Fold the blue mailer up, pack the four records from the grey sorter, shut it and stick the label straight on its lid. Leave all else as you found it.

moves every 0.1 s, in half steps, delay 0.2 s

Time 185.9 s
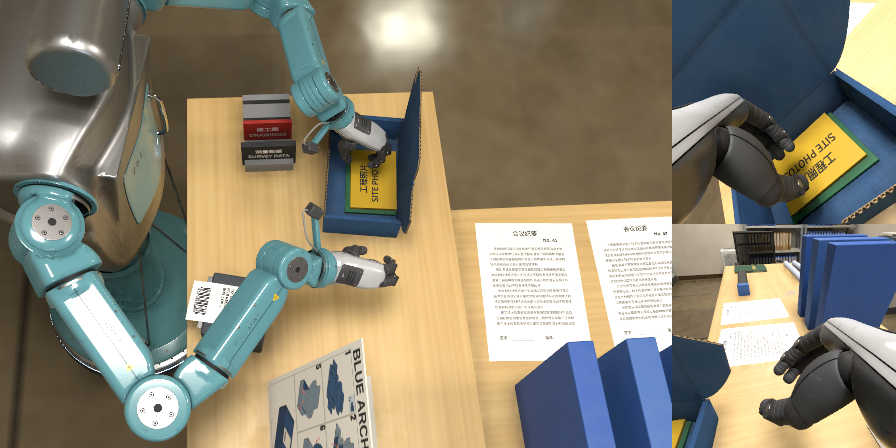C565 R540817380530577557589500454030t515524624i521569625m504570625e457788307 L536836439496600500400496505030t515476624i521431625m504431625e490798509

L464480515500534500500
L448468523498552498500
L441462529498560498500
L437462529498564498500
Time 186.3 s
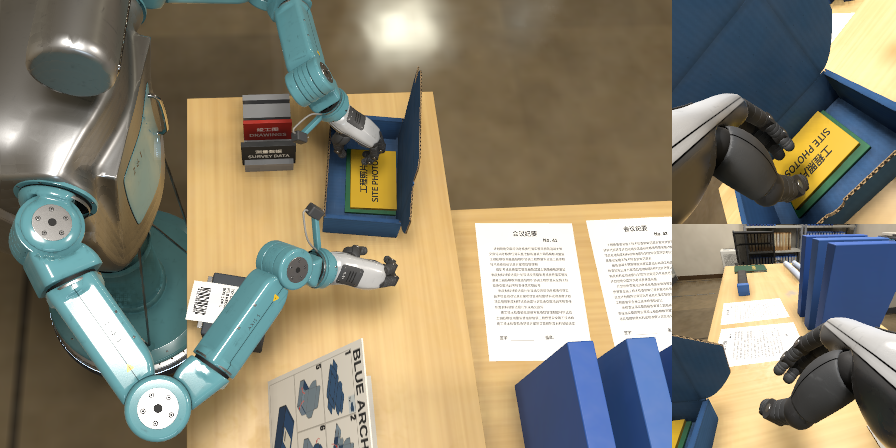C565 R540817380530576557589500454030t515524624i521569625m504570625e457788307 L531834441497600501402497521030t515476624i521431625m504431625e489797514

L437462527498564500500
L435466529500564500500e461464567
L433474531500564500500e459466563
L429486531498564500500e453474559
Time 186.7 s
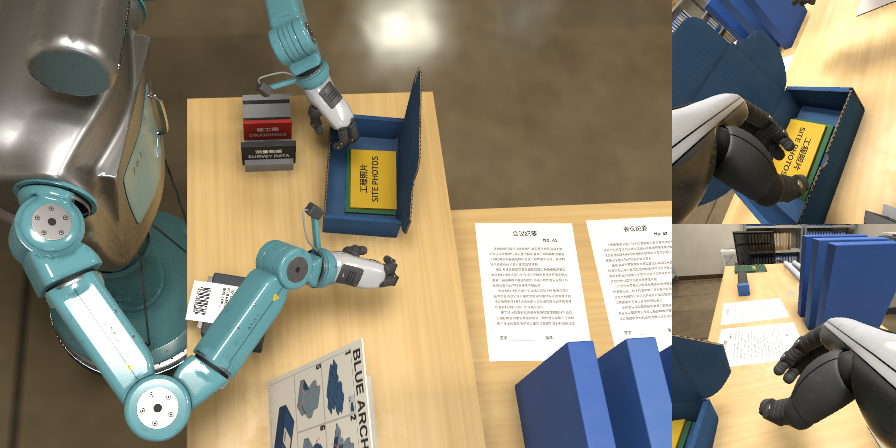C565 R540817380530576557589500454030t515524624i521569625m504570625e457788307 L518826446499600500421499562030t515476624i521431625m504431625e482792529

L427502533498562500500e449482555
L425514534498560500500
L425526534500556502500
L433528529500548502500
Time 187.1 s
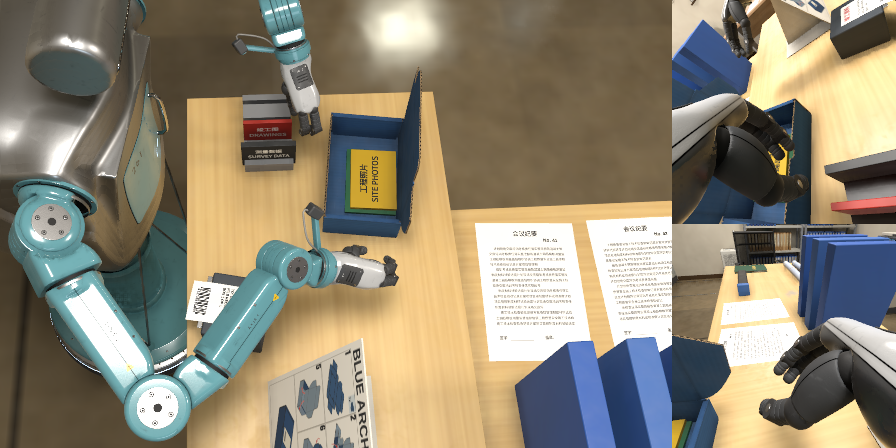C565 R540817380530576557589500454030t515524624i521569625m504570625e457788307 L503824453501600500456500590030t515476624i521431625m504431625e472786541

L442528525500542502500
L460520517500530502500
L482510508
L496502502
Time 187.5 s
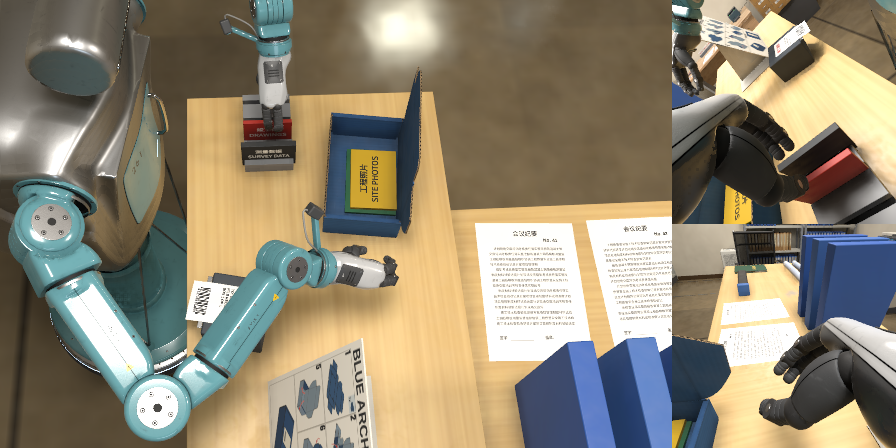C565 R540817380530576557589500454030t515524624i521569625m504570625e457788307 L490829459500600500488500599030t515476624i521431625m504431625e463785549

hold
hold
L500518502
L500534502
L500540502
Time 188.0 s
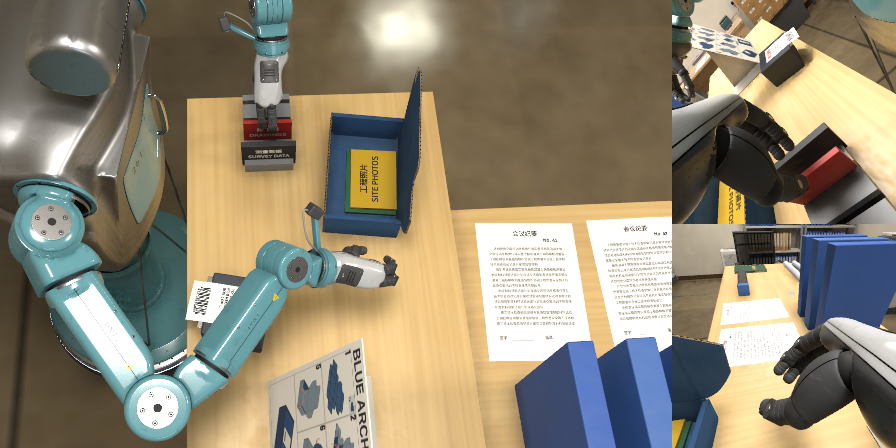C565 R540817380530577557589500454030t515524624i521569625m504570625e457788307 L489830459500600500491500600030t515476624i521431625m504431625e462785549

L500538500
L500536500
L498534500
L500520500
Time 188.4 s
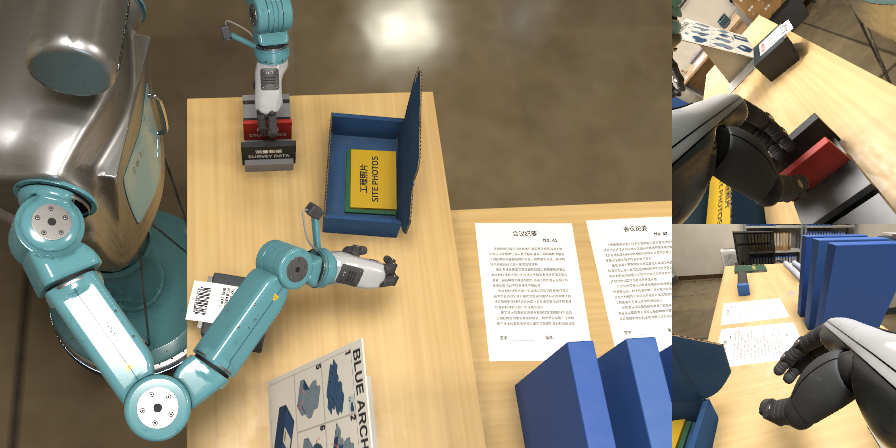C565 R540817380530577557589500454030t515524624i521569625m504570625e457788307 L489837459500600500491500600030t515476624i521431625m504431625e461787549

hold
L500510502
hold
Lm500497501
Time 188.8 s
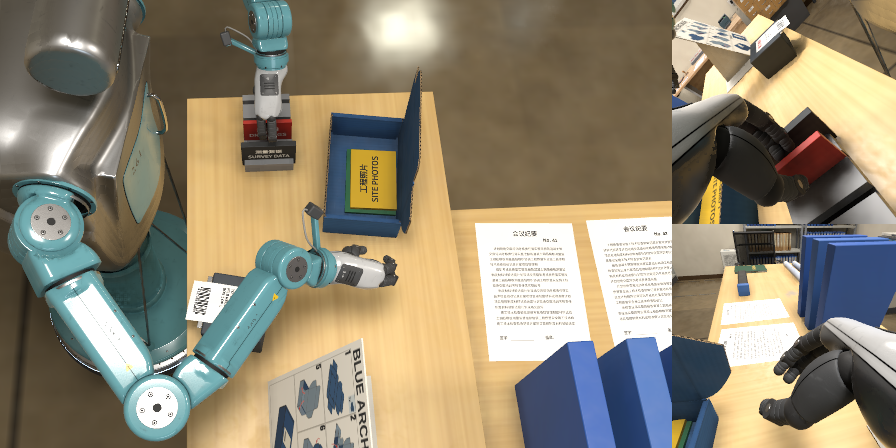C565 R540817380530577557589500454030t515524624i521569625m504570625e457788307 L489841459500600499491501600030t515476624i521431625m504432625e460789549

L500508502t500496501i500504501m500503501
Li500504500
Lt500496500i500505500m500504500
Lt500494500i500507500m500504501
Li500505500m500504501
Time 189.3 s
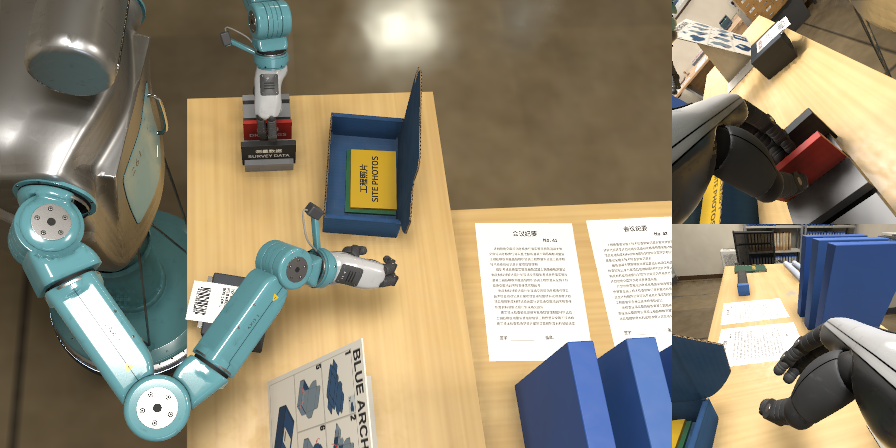C565 R540817380530577557589500454030t515524624i521569625m504570625e457788307 L489841459500600498491502600023t515473625i521434626m504435625e460789549

Lt500495500i500506500
Lt500495500i500506500m500506500
Lt500495500i500506500m500506500
Lt500495500i500506500m500506500
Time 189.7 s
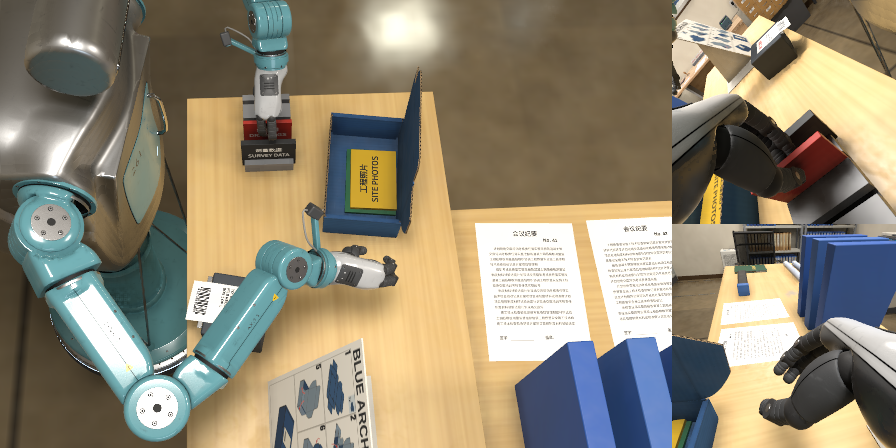C565 R540817380530576557589500454030t515524624i521569625m504570625e457788307 L489841459500600499491502600013t515467625i521440626m504439626e460789549

Lt500495500i500506500m500506500
Lt500500499i500501499m500506499
Lt500492497i500506497m500502498
Lt501486495i499509496m500503497
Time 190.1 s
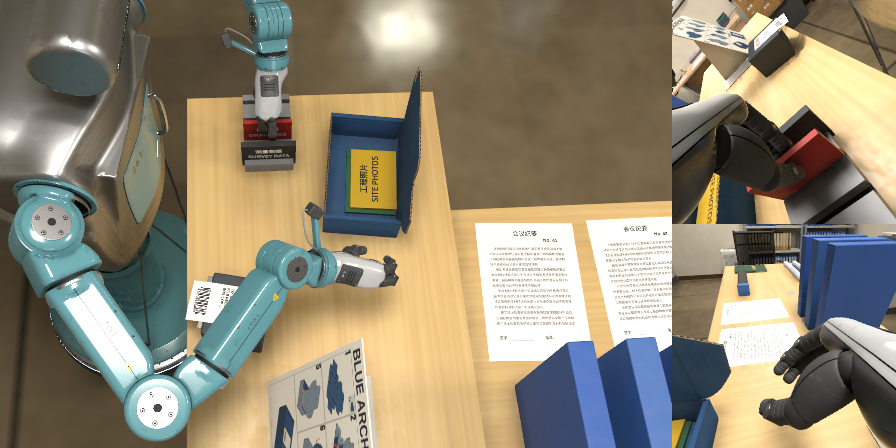C565 R540817380530577557589500454030t515524624i521569625m504570625e457788307 L489842459500600500491500600005t515465625i521445627m504445627e460789549

Lt502480493i499511496m500503497
Lt502482494
Lm500505498
hold
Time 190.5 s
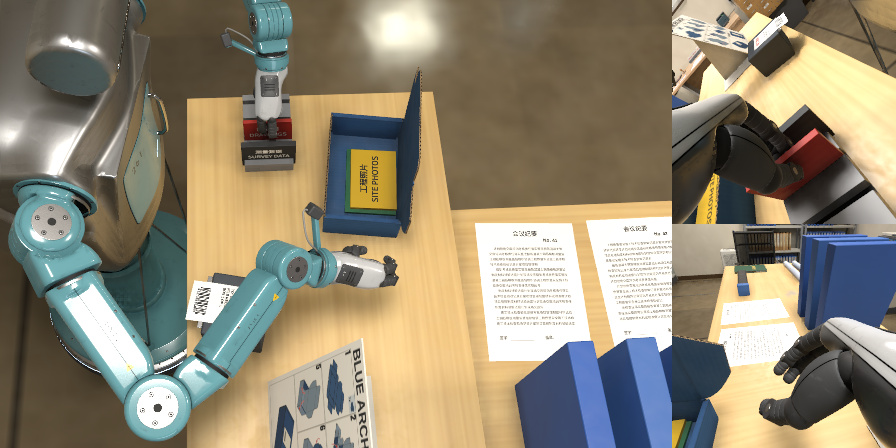C565 R540817380530577557589500454030t515524624i521569625m504570625e457788307 L489842459500600500491500600003t515463624i521446626m504445625e460789549

hold
L500470500
L500438500
L500418500
L504412498500498500500
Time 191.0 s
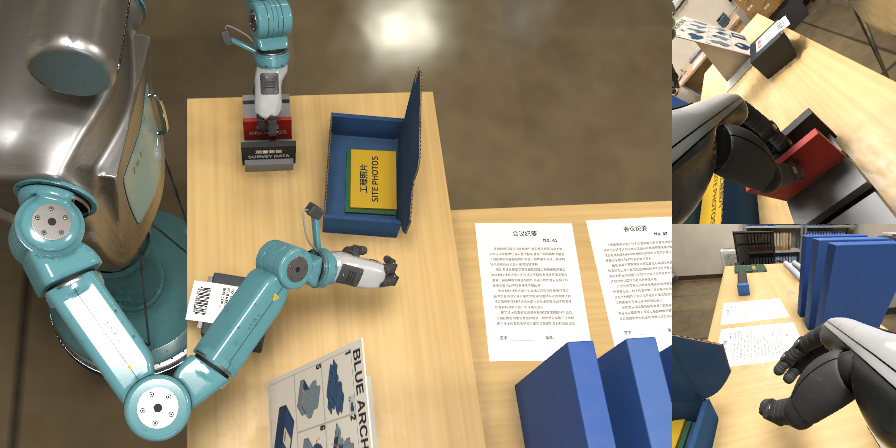C565 R540817380530577557589500454030t515524624i521569625m504570625e457788307 L489838459500600500491500600003t515463624i521446626m504445625e461789549

L524416492498488500500
L548428481496474500500e532478483
L579456468494456498500
L605482458492442496500
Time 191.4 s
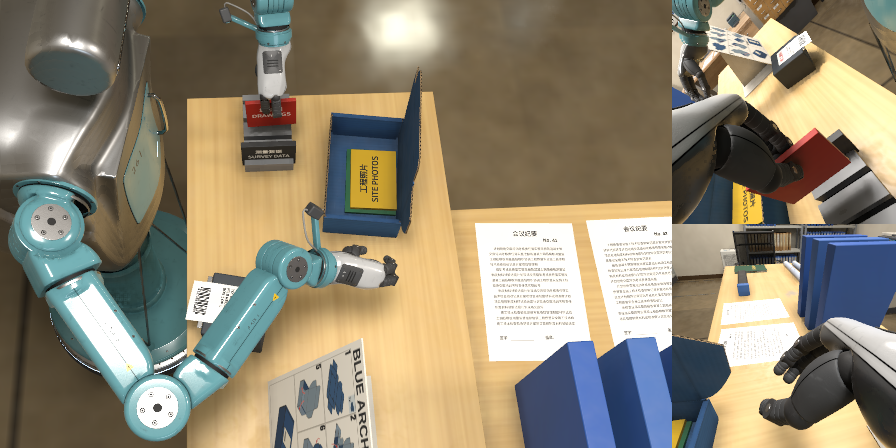C565 R540817380530577557589500454030t515524624i521569625m504570625e457788307 L492820458500600499485501599003t515463624i521446626m504445625e463783549

L611498454488434492500
L603502458488432486500
L581508464486434480500
L563512469483436472500
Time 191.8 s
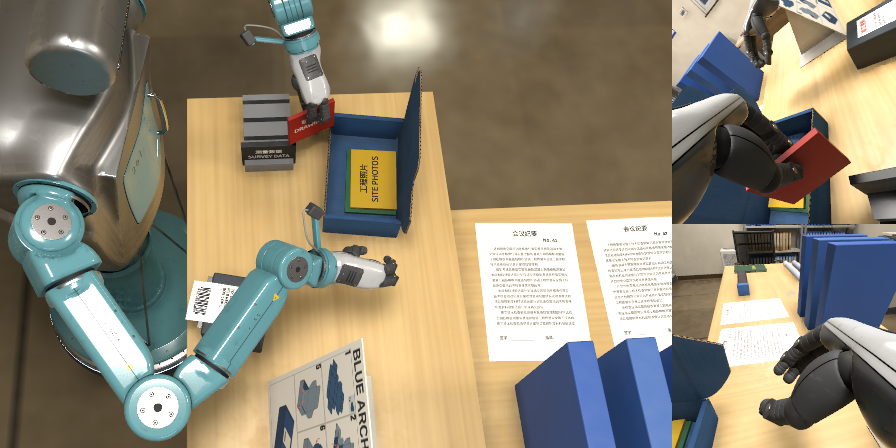C565 R540817380530577557589500454030t515524624i521569625m504570625e457788307 L513816450505600494446508584003t515463624i521446626m504445625e473784541

L549514473481440466500
L542514477481442462500
L536516477481442462500
L534518477481442462500e511574428
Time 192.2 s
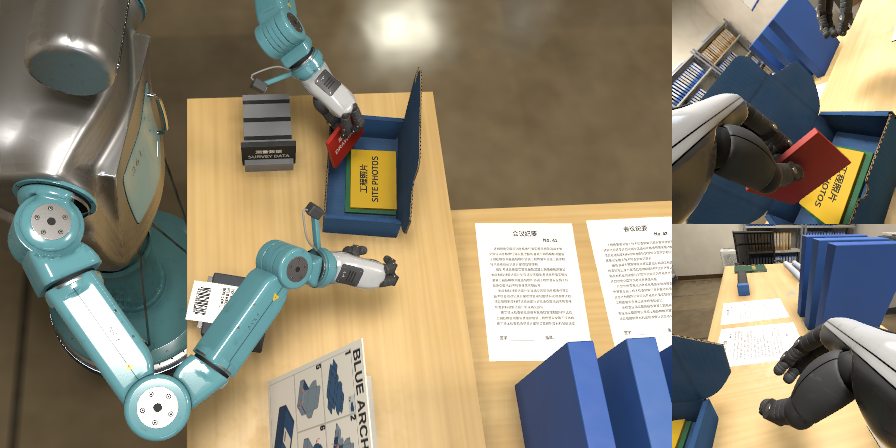C565 R540817380530577557589500454030t515524624i521569625m504570625e457788307 L527818444528596490419529551003t515463624i521446626m504445625e478792533

L532518477483446466500e510566422
L528514479485454470500e507556426
L516508488492470480500
hold
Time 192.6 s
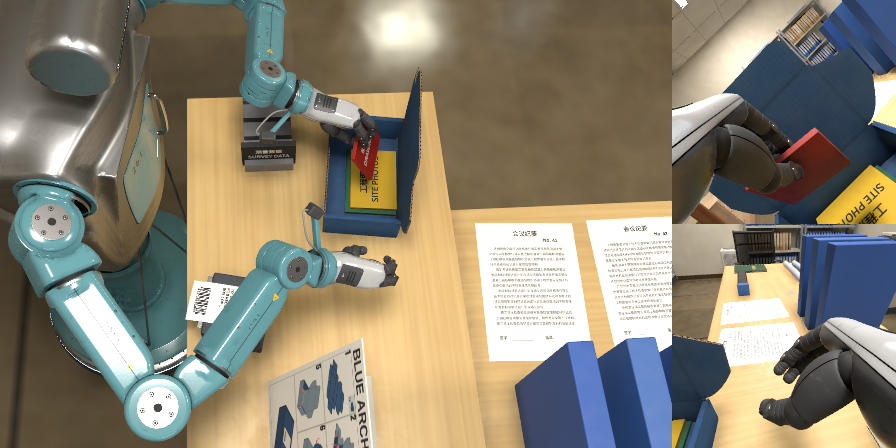C565 R540817380530577557589500454030t515524624i521569625m504570625e457788307 L535821440553585494416553513003t515463624i521446626m504445625e481807519

hold
L498502500
hold
hold
L506528500500500496500
